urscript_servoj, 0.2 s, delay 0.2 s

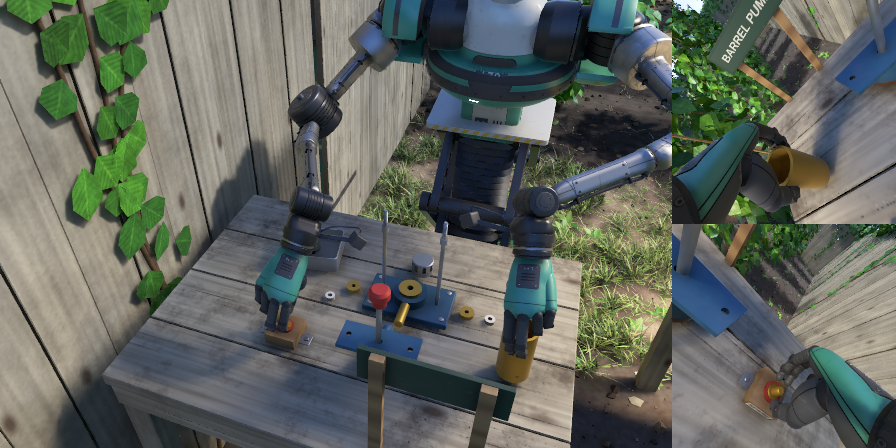R joints 55 32 -50 70 27 -63 27, 658 -256 51, 0 -20 -98, 100 1 -1, 28, tips 15 25 124, 24 68 125, 6 68 126, -10 41 66, -21 39 59. L joints 87 36 -97 88 -134 67 -119, 608 156 107, -1 19 -98, -100 0 1, 49, tips 13 -13 124, 25 -77 126, 7 -77 125, -11 -43 56, -22 -41 51. Torso joints 272. Base. Camera 1278 115 833, -72 -30 -62, -36 93 -3
servoj([0.9527, 0.5508, -0.8651, 1.2239, 0.4660, -1.0975, 0.4744]) # right
rq_move(181) # right
set_thumb([0.015, 0.025, 0.124]) # right
set_index([0.024, 0.068, 0.125]) # right
set_middle([0.006, 0.068, 0.126]) # right
set_ring([-0.010, 0.041, 0.066]) # right
set_little([-0.021, 0.039, 0.059]) # right
servoj([1.5223, 0.6359, -1.6849, 1.5384, -2.3431, 1.1684, -2.0760]) # left
rq_move(125) # left
set_thumb([0.013, -0.013, 0.124]) # left
set_index([0.025, -0.077, 0.126]) # left
set_middle([0.007, -0.077, 0.125]) # left
set_ring([-0.011, -0.043, 0.056]) # left
set_little([-0.022, -0.041, 0.051]) # left
set_torso([0.272])
set_base([0.000, 0.000, 0.0000])

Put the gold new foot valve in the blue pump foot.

servoj([0.9451, 0.5501, -0.8660, 1.2196, 0.4608, -1.0860, 0.4773]) # right
rq_move(184) # right
set_thumb([0.015, 0.026, 0.124]) # right
set_index([0.024, 0.067, 0.125]) # right
set_middle([0.006, 0.067, 0.126]) # right
set_ring([-0.010, 0.041, 0.065]) # right
set_little([-0.021, 0.040, 0.059]) # right
servoj([1.5253, 0.6376, -1.6830, 1.5435, -2.3415, 1.1731, -2.0762]) # left
rq_move(164) # left
set_thumb([0.017, -0.049, 0.114]) # left
set_index([0.022, -0.060, 0.122]) # left
set_middle([0.006, -0.059, 0.119]) # left
set_little([-0.021, -0.041, 0.051]) # left
